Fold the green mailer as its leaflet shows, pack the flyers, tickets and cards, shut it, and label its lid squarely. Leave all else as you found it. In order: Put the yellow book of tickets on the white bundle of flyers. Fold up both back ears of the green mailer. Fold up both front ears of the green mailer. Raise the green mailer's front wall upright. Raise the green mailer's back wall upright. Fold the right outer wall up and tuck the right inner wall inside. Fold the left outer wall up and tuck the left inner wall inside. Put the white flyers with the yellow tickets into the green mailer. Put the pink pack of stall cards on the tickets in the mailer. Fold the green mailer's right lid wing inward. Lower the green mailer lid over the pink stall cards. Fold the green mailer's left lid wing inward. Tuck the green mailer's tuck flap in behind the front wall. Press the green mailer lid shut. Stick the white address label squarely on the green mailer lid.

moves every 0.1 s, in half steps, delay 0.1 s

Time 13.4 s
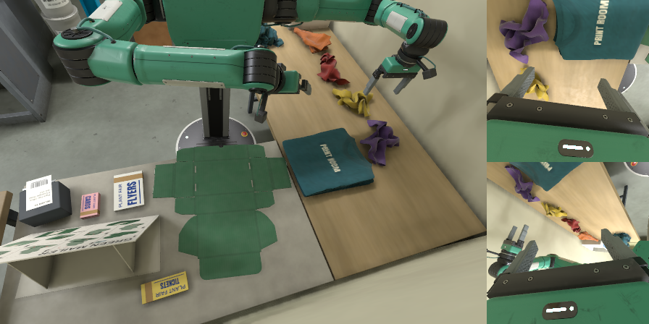C559 R552612380563555555422539549110e425586362 L638638411500600501401500486110e644608500

R560466446565556471500e487544495
R553470417568564473500e485548495
R543482390569570479500e483552496
R530502364570574483500e483552498 Le501496496
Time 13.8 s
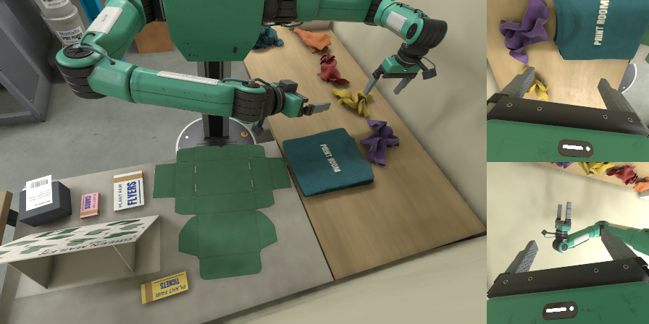C559 R562607364589521540456519588110e421595361 L638637411500600501401500486110e644608501

R511528344571578488500e485550497
R491560328573582496500e484552501
R471584320572586503500e488546501 Le501496496
R449616325569586507500e494544501
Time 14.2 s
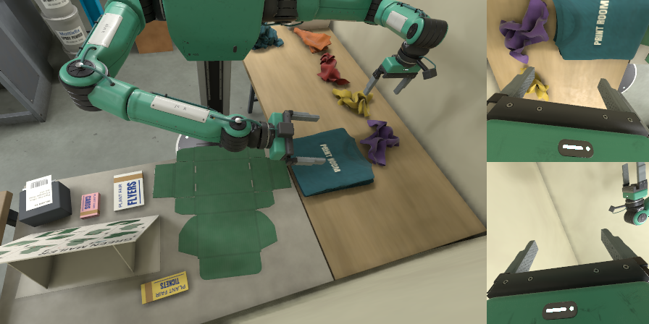C559 R559622324598510483519464591110e418604361 L638638412500600501401500486110e644607501

R428640331567588514500e498544502
R412642343561588517500e509532502
R396656363560586524500e517530502
R384646382555584525500
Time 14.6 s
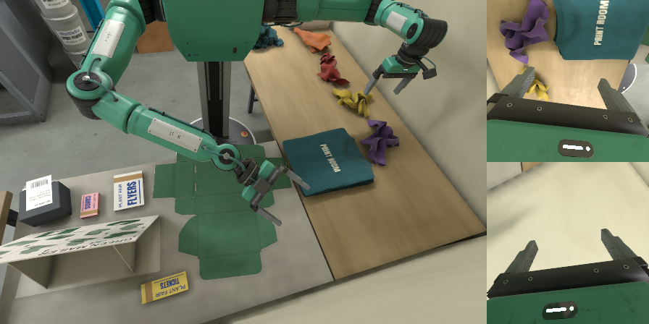C559 R544649295575535444564439547110e418612361 L638638411500600501401500486110e644608500

R376630402547582527500
R373614424541580526500
R373598446539578526500e546510502
R374580466534576525500e549506501
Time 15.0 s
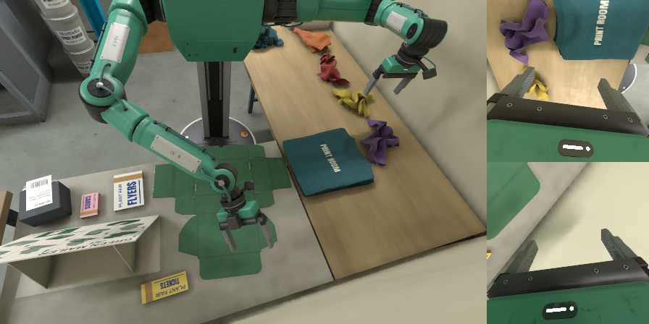C559 R514677277522569431583450476110e424615362 L638638411500600501401500486110e644608500

R380562485530572526500e550504503
R386550503528566525500e544504505
R397536516526562523500e544506505
R409524524523556522500e542506505
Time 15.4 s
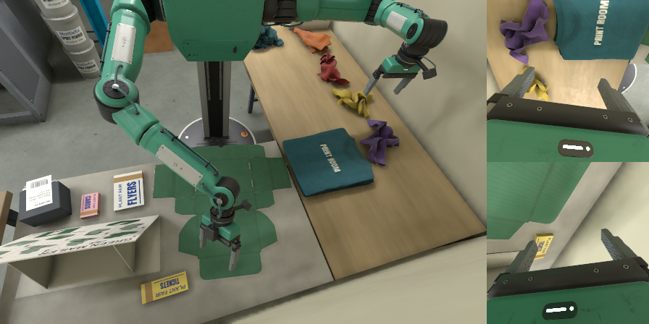C559 R494687277483581443571470436110e432615362 L638638411500600501401500486110e644608501

R421516532521550520500e536506506
R434506535518546518500e538506506
R445500537516540517500e532506507
R456496534515534513500e532506505
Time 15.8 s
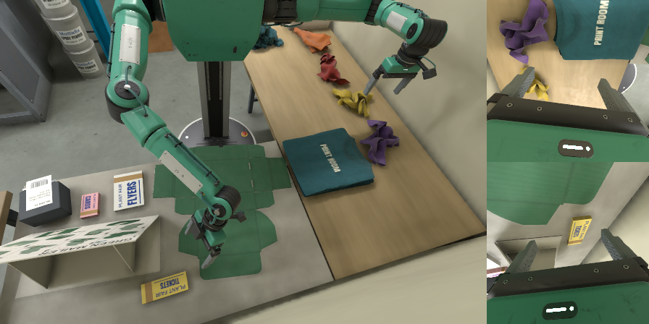C559 R480690284457583466548489413110e437616363 L638638411500600501401500486110e644608501

R464494530513528512500e528504506
R471496527510522510500e526506505
R480496521508518507500
R485494516503512505500
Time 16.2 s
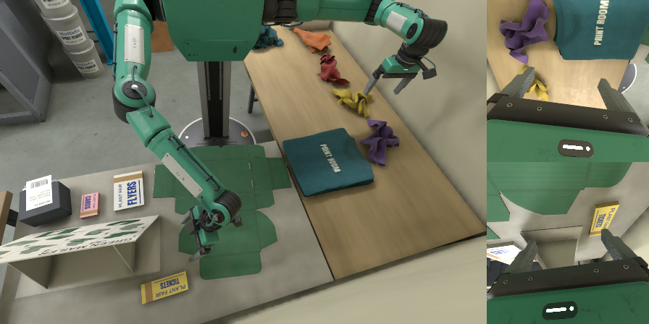C559 R474689290447582481532499405110e440617363 L638638412500600501401500486110e644608500

R492494510503506503500
hold
hold
hold
